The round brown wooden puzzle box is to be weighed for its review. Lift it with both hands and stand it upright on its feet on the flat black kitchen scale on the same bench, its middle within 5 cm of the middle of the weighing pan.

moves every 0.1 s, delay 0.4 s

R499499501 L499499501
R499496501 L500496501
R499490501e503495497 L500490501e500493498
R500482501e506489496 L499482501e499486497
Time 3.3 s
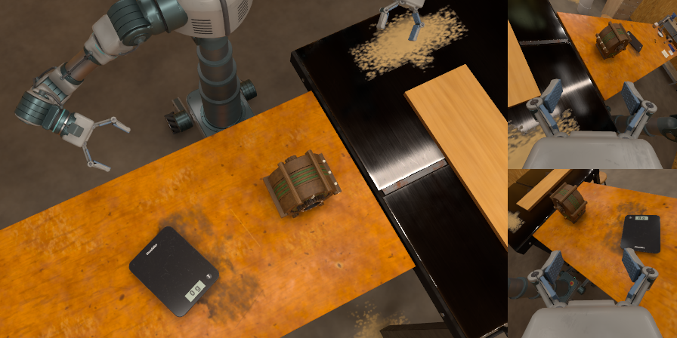C572 R414787356581551471456520412096e349822416 L598791444470547417409461510096e582823534

R500476501e505482496 L499475501e500479498
R499472502e503478494 L499472502e502476498
R499473502e502478495 L500473502e502477499
R500476501e502479497 L500476501e501478499
R500478501e502480498 L500478500e500479499
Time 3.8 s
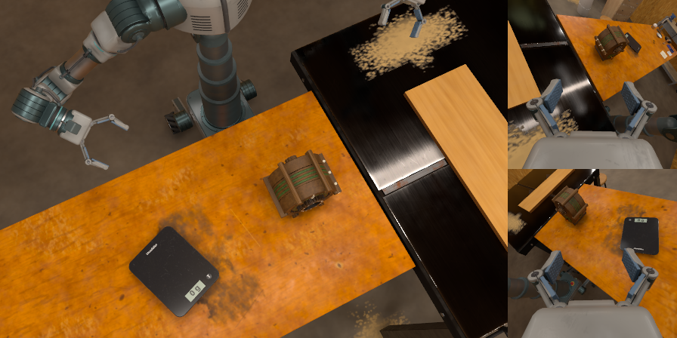C572 R414782356581551471456520412096e350819415 L598786444470547417409461510096e582819533

R499477501e502481498 L499478501e500480499
R499479501e502482499 L499479501e499481499
R499481501e503483500 L499481501e498482499
R500486501e504487502 L499486501e496485500
R500493501e504494501 L499493501e497493500
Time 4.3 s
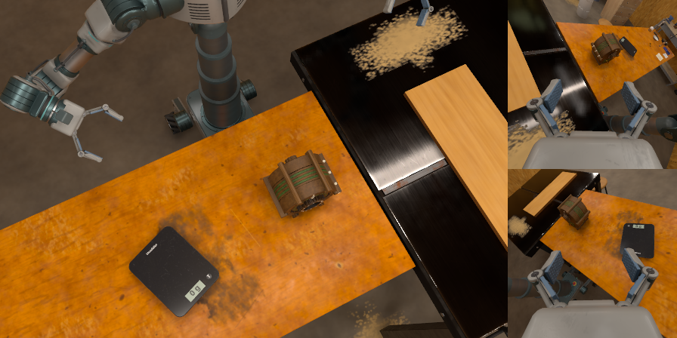C572 R414769356581551471456520412096e351807412 L598773444470548417409461510096e583807533

L500497501
hold
hold
hold
R504500501501501500500 L496500497
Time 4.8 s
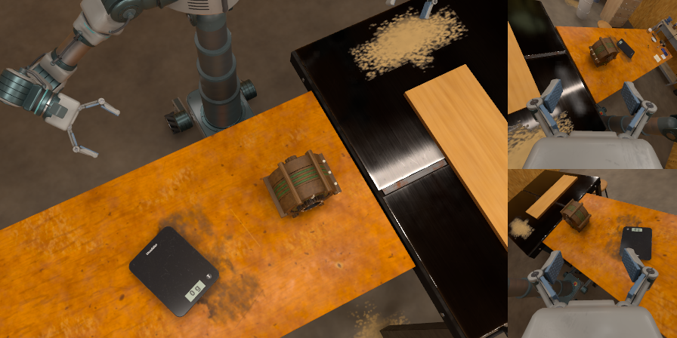C572 R414763356581551471456520412096e353800413 L598767444470548417409461510096e582799532

R511503500502502500500 L493503492501499500500
R522508499503503501500 L488507483503498501500
R532512498505504501500 L482510474504498502500
R542516497506505501500 L477514467505497502500
R548518497507506501491 L473515463505496502491
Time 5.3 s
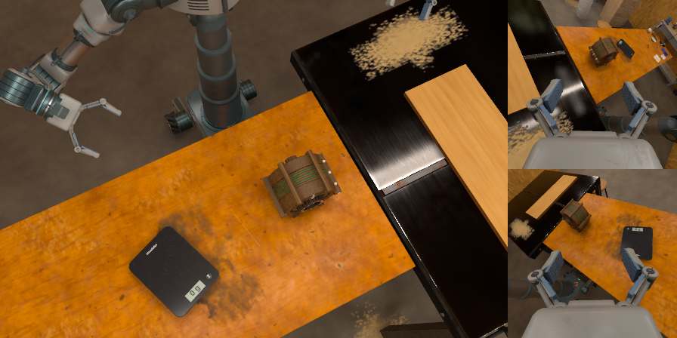C572 R415763356581551471456521413096e353800412 L597767442470548417409461510096e582799532

R550518498507506501500 L472516461505496502500
R550518498507506501482 L472515461505497503484
R550517498507506501500e503475471 L471515461505497503500
R550517498507506501490e511479466 L471515461505496502488
R549518497507507500500e524492464 L472515461505496502500e513497460
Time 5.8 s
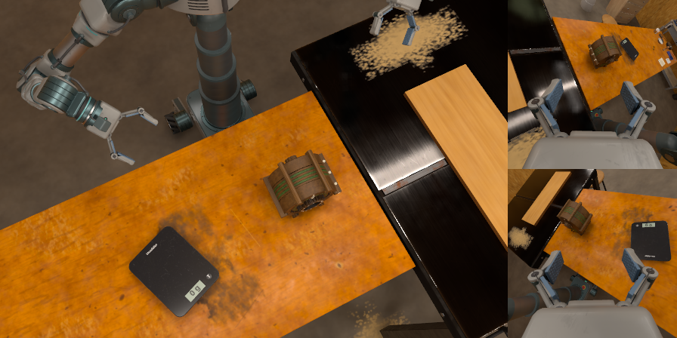C572 R436772354577557470448529420093e352796409 L586775426473554420410457501089e586795530

R549518496507507500487e540511464 L472515460505496503487e505514448
R550517497507506500500e552524467 L472515460505497503500
R551517497507506501489 L471515460505497502489
R551518498507507501500 L471515460506496502500
R550519498508507501494 L472516460506496502493
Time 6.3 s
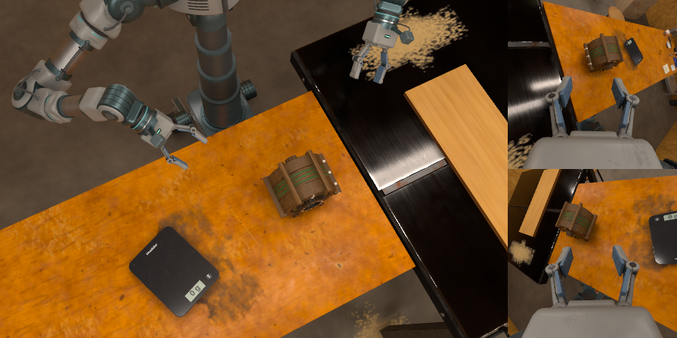C572 R463782352571563470438537431065e356786393 L572784404476562425412454490066e595786517

R550520498509507501500 L472517461506495503500
R549520497509508502500 L473518461507495503500
R545521496510509502500 L476519463508495503500
R540521495510509502500 L479520467508495503500
R529518496507507501500 L485517476506496502500
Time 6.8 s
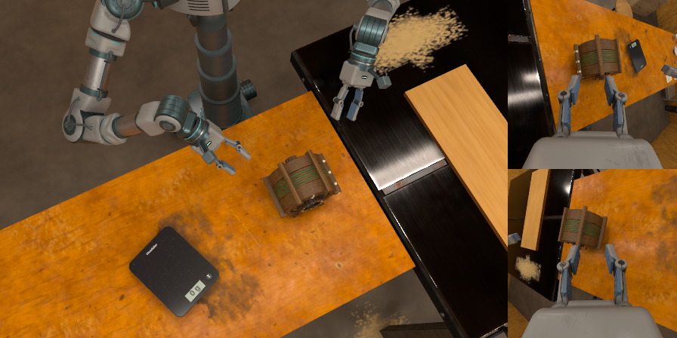C572 R491793350566569472430545445044e386798379 L558794381478569431415451479043e591796487

R518513498505504501497 L490512485503497501500
R508506500502502500500 L495505494
L498500500500499500500
hold
L499499501
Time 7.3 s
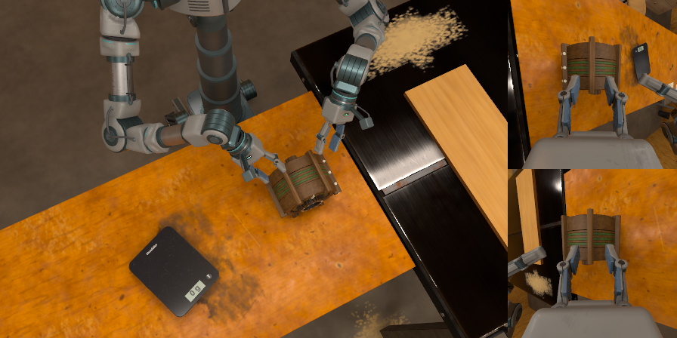C572 R511805348560576475421549463044e410803376 L548805364479576439420450466043e581800465

hold
hold
L499498501
hold
hold
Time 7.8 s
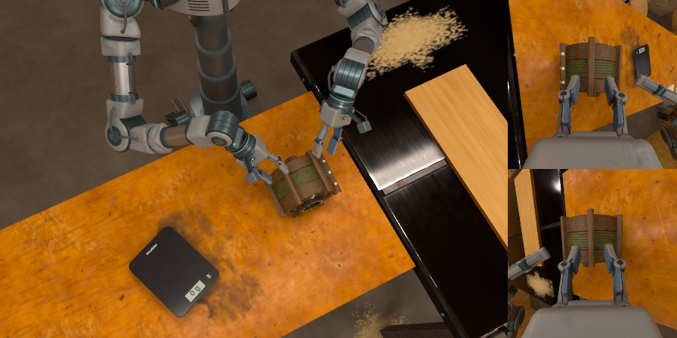C572 R513806347560576475421550464041e412804376 L547806363480576439421450464043e580800463

hold
hold
R499497502 L499497502
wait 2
R499498501
hold
R500499501
R502501501 L500501499
R505505500501500500500 L500505496
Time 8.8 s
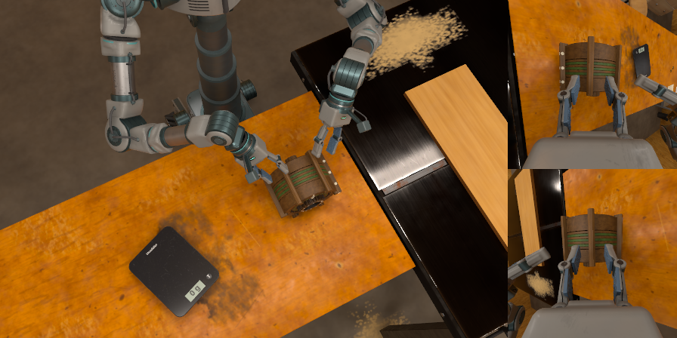C572 R512805348560576475421550464041e412803376 L547805363480576439421450464043e580800463

R510511498 L499512490
R514517496 L498517486500500501500
R514517495 L496517486
R511514496500500500493 L496514489500500500491
R508510498 L496510493
R505506499 L497506496
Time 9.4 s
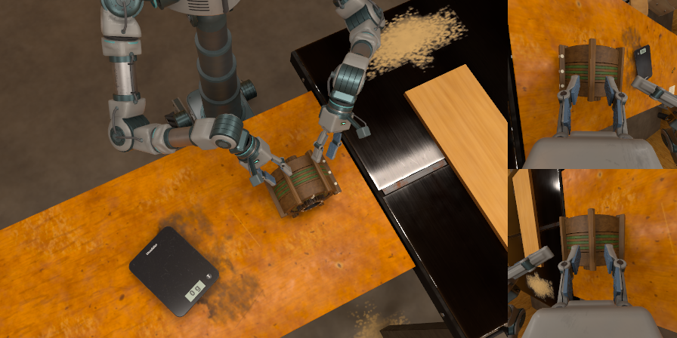C572 R516809347560577476421550464041e414804377 L547810360479577439421450464043e579801462

L498502498
R500499501
hold
R499499501500501500466 L499498501500500500466
hold
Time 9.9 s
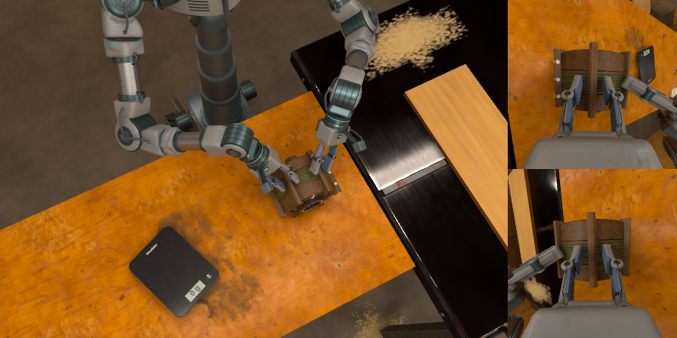C572 R521816345559577476421550464034e418806378 L545816355479577439421450464034e575803460

hold
hold
hold
hold
R500499501 L499499501
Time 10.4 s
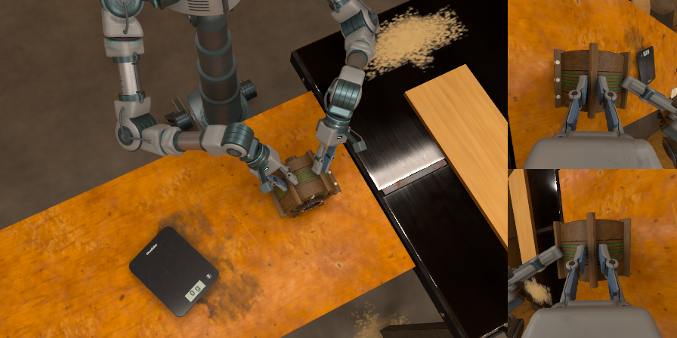C572 R521816345559577475421550465015e418806379 L545816355479577439421450464014e575803460

R500494501 L499494501
R500487501 L499487501
R500475501 L499476501
R499468502499500499500 L499468502
R498467503 L498468503
R498472502 L498473503
R499483502 L499483502
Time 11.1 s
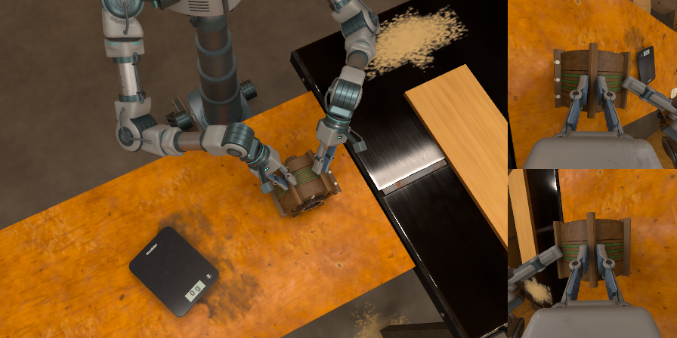C572 R521815345559577476420550465014e419805378 L545815354479577440421450464015e575802459

R499492501
hold
R499496502
hold
hold
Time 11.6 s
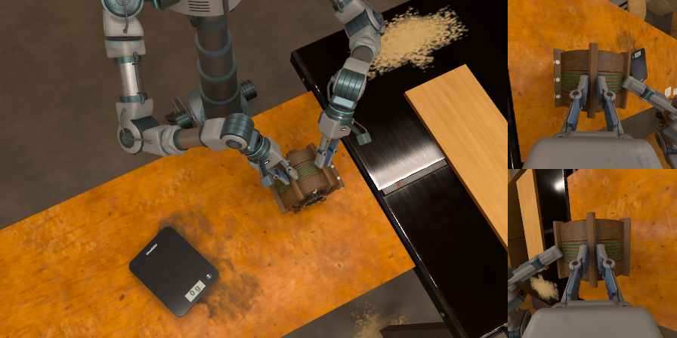C572 R521802345559577476421550465014e421800374 L545803354479577440421450464015e577797455

R499496503 L499497503
R499495503500500498500
L498497503
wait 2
R499496502
B500498500
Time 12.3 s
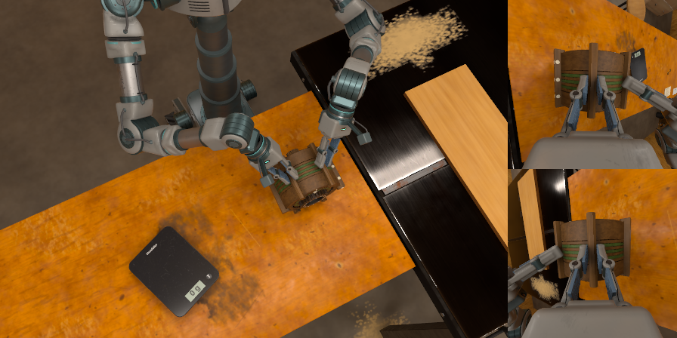C572 R521802345559577476421550465014e421800374 L545803354479577439421450464015e577797455

B501491500
B501482499
R495496500500500499500 B502471499
B503462499
B503454498
B503447497
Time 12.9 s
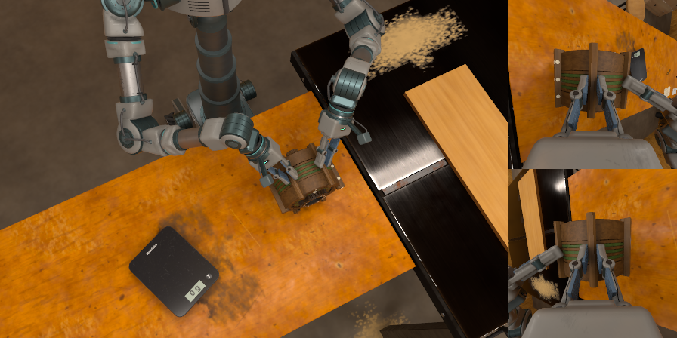C572 R521802345559577476421550465014e420801374 L545803354478576439421449464015e576797455

R495496500 B504441498
B505437498
B505434497
B505432497
B505431497
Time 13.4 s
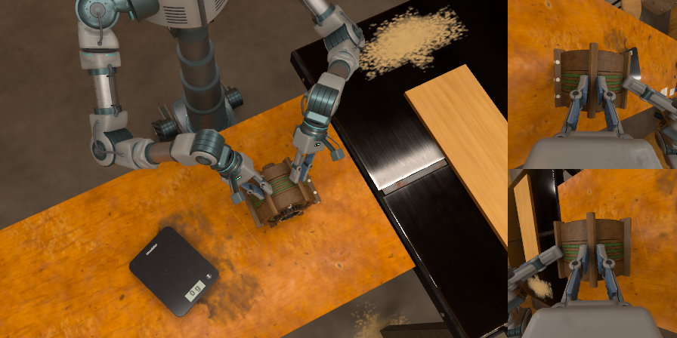C572 R501802333559577475421550466014e399801363 L525803342478577440421450465015e557797442

B505432497
B505433497
B504437497
B504442498
B504448498
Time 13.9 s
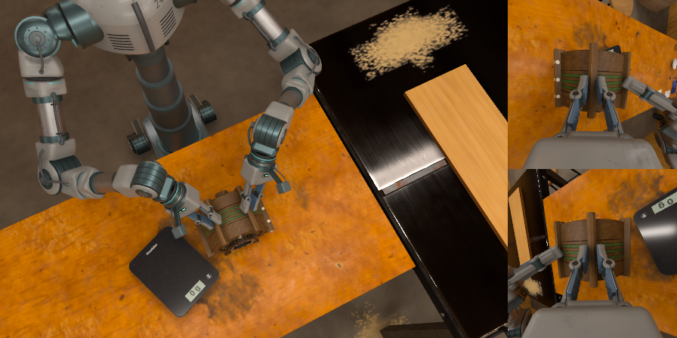C572 R469802313559577475420550466014e369801345 L493803323478577440421450465015e526797423

B503456498
B502464498
B502473499
B502482499
B501492500
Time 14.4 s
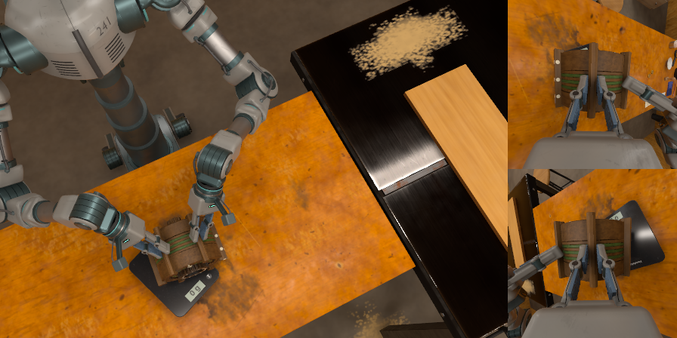C572 R438802296559577474420550467014e340800328 L462803305477577440420450466015e498797405

hold
hold
hold
hold
hold
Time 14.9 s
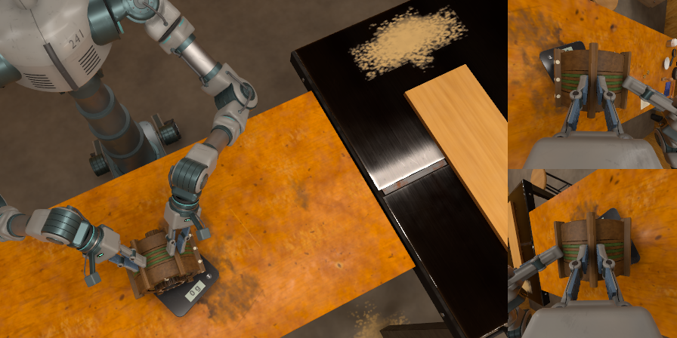C572 R426802289559577474420550467014e329800322 L451803298477577440420450466015e487798399

hold
hold
hold
hold
R498493503 L499493503
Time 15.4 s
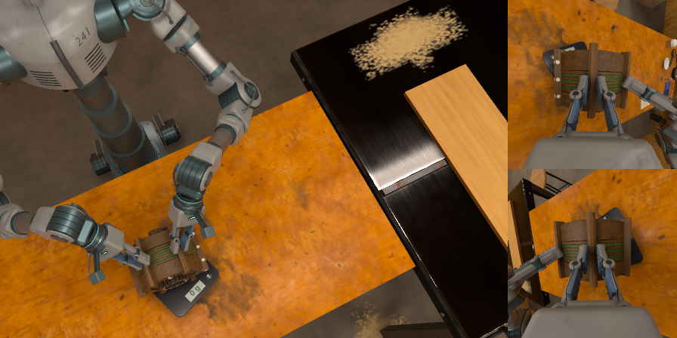C572 R428802290559577474420550467014e329800322 L453803299477577440420450466015e487797399

R497491503 L498491504
R494495504 L495495504
R492504504 L493504504
R494516503 L494516504
R496523503 L497523503
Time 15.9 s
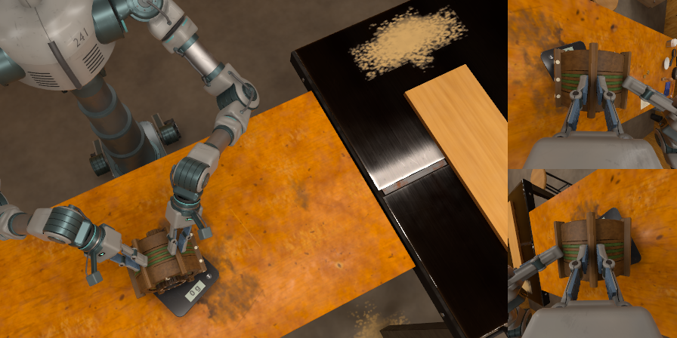C572 R427802289559577474420550467014e328800322 L452802298477577440420450466015e487797398

R498521502 L499520503
R499513502 L500512503
R499504502 L499504502
hold
R499502503
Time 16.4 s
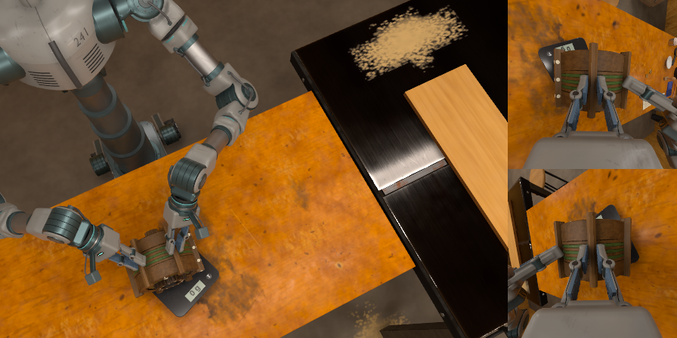C572 R425808290559576474420551467014e324804324 L449809299477577440420450467015e486800400

hold
R499503503501500501527 L499504503501500500527
L500503503
R498501503500500501500 L500501504
R497499502 L499499503
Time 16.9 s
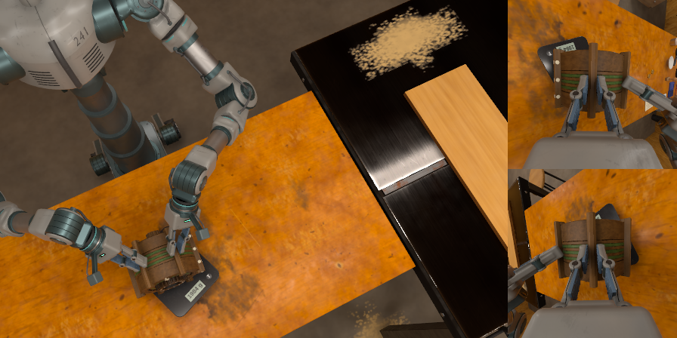C572 R425811290560576474421551467014e324805325 L450811299477576439420450467015e485802401

R497496502500500501516 L500496503500500500516
R495493502 L502493505
R492489502500500500540 L504489507500500500540
R485480500500500500538 L510481511500500500538
R479472499 L516473514
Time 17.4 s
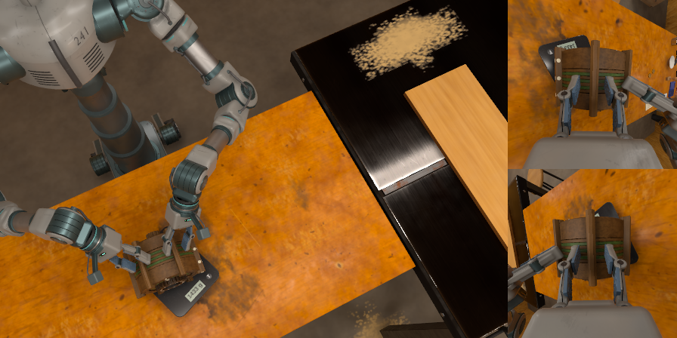C572 R425812291559576474420550467041e323805325 L450812300477577440420450466042e486802402

R474466497 L521466516
R473464496 L523464516
R477469496 L519469513
R483478496 L514478509
R491488498 L508488505
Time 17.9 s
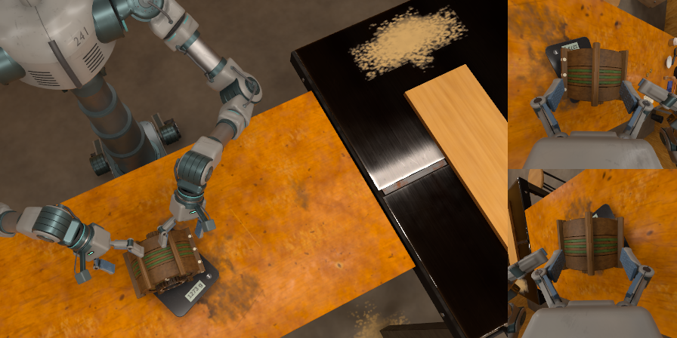C572 R419804290559577474420550467096e320802323 L454804304477576440420450467096e490799404

R496495500
hold
hold
hold
R500498501
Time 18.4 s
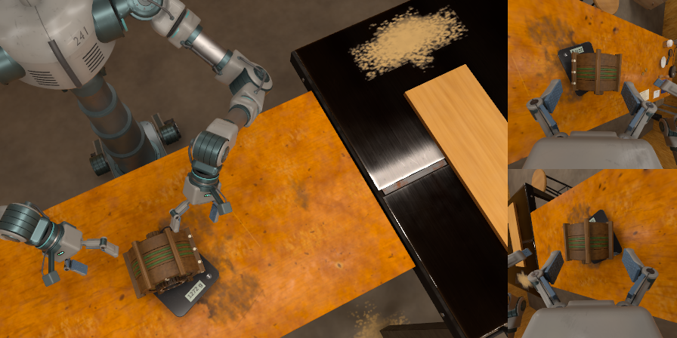C572 R408791288559577474420550467096e314796320 L463791310477576440420450467096e496792406

hold
L499499500
hold
hold
hold
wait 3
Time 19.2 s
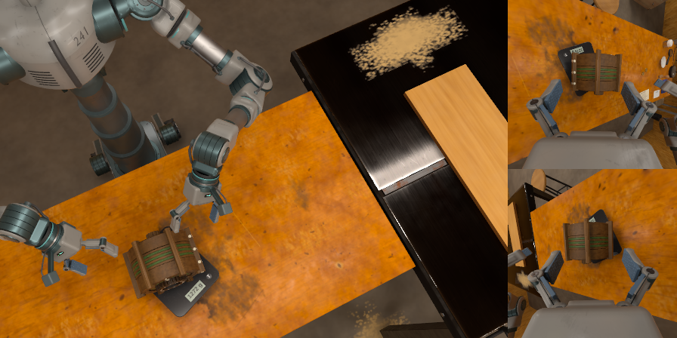C572 R408791288558577474420550467096e314796320 L463791309477576440420450467096e496792406

hold
hold
hold
hold
hold
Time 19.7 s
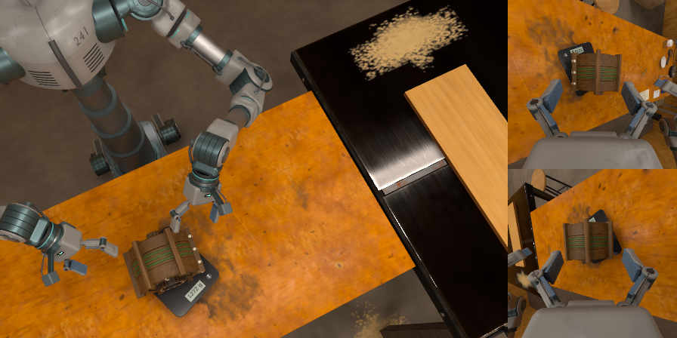C572 R408791288558577474420550467096e314796320 L463791309477576440420450467096e496792406

hold
hold
hold
hold
hold
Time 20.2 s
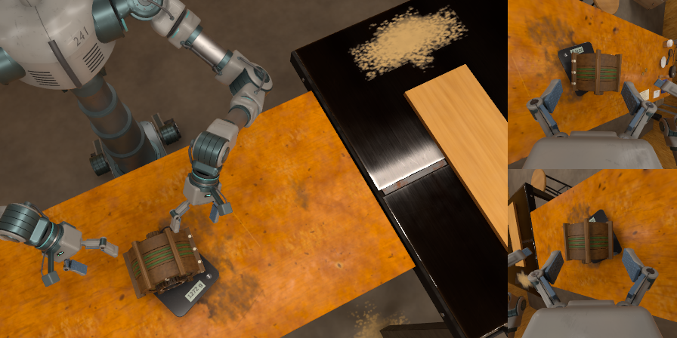C572 R408791288559577474420550467096e314796320 L463791309477576440420450467096e496792406

done
